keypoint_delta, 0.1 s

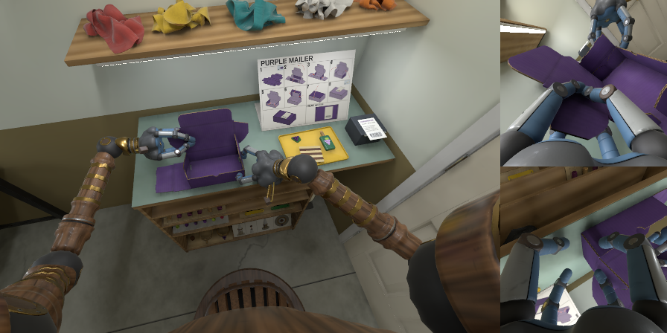R 2 725 459, -51 72 47, -48 -69 54, 79, tips 0 -49 179, 52 1 179, -3 49 178, -50 0 179. L -226 661 537, 98 9 18, 17 7 -98, 0, tips 0 6 177, 12 4 180, 8 -11 178, -5 -10 173. Base. Head -7 57. Camera 1644, 0 84 54, 100 0 0

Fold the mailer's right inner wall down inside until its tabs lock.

R501501509494500498476486483t500500500i494504499m509506501r500500500 L503506499501501494500501503t500474481i458496465m491539468r528510476 B500500500
